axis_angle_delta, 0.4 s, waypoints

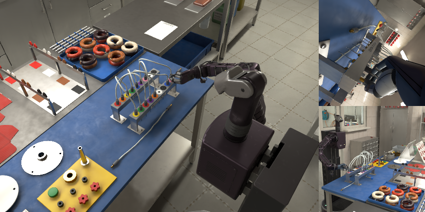R 553 -380 126, 96 20 -21, -20 98 2, 10, tips 10 27 104, 19 49 106, 4 50 106, -9 36 47, -18 35 43. Base. Camera -90 512 1077, 43 -53 -73, -77 -64 0

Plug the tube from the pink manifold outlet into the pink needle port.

position: 0.0 -0.1 -1.2; gripper: 0.0; thumb: 0.7 3.5 -2.0; index: -0.2 -1.8 -0.9; middle: 0.0 -1.7 -0.9; ring: 0.1 -0.1 0.1; little: 0.0 0.0 0.0
base: 0.0 0.0 0.0
